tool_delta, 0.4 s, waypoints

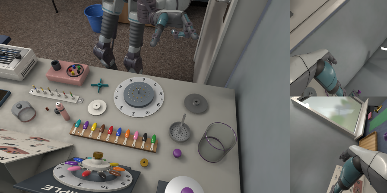R -558 309 590, 26 -5 -97, -96 12 -26, 119, tips 21 -14 152, 30 130 154, 6 130 155. L 97 418 545, -6 7 -100, -96 27 8, 83, tips 21 14 152, 22 -125 154, 8 -54 93. Base. Camera 670, 0 81 59, 100 0 0

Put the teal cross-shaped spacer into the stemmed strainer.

R500503498500500500500 L502502499500500500500t500500500i500496498m500500500 B515454500
